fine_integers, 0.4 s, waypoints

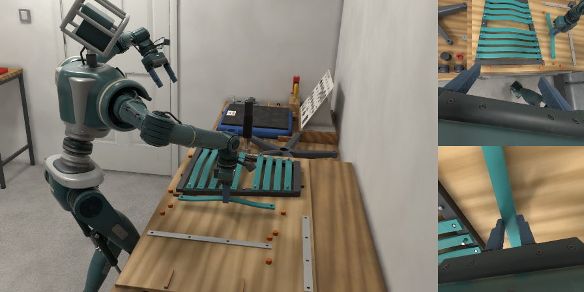R 277 -507 862, 0 0 -100, -71 -71 0, 25. L 323 -37 1160, 26 -54 -80, -86 -51 7, 110. Base. Camera -603 -1615 1641, 56 74 -38, 80 -60 3
27697,-50705,86160,29018,-11996,15,2545,32289,-3652,116021,23354,-13017,7282,11000,0,0,0

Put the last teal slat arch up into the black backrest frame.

30618,-48675,89293,29943,-9337,-79,50,32289,-3641,115993,23353,-13018,7283,11000,-24,-21,-1
